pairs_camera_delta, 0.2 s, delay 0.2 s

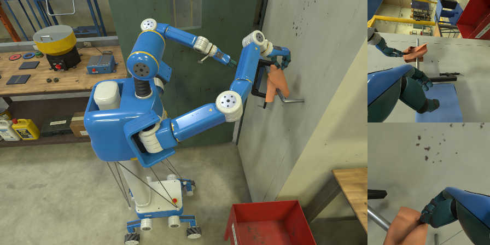R 467 -265 1088, 38 62 68, 92 -29 -25, 0, tips 19 38 125, 22 52 126, 8 48 124. L 281 -335 1345, 65 21 73, -61 -42 67, 34, tips 15 -23 124, 21 -71 125, 4 -72 126. Base. Camera 1976, -4 -69 -73

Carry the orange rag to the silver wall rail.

R: position x=-5 y=+20 z=+21 rotation rx=+0.0 ry=-0.1 rz=+0.2 thumb thumb_x=+1 thumb_y=+35 thumb_z=-18 index index_x=-4 index_y=-25 index_z=-12 middle middle_x=-2 middle_y=-9 middle_z=-5 | L: position x=+0 y=+0 z=+0 rotation rx=+0.1 ry=+0.0 rz=+0.0 grip=+1 thumb thumb_x=+0 thumb_y=+0 thumb_z=+0 middle middle_x=+0 middle_y=+0 middle_z=+0 | base forward=+0 left=+0 turn_left=+0.0
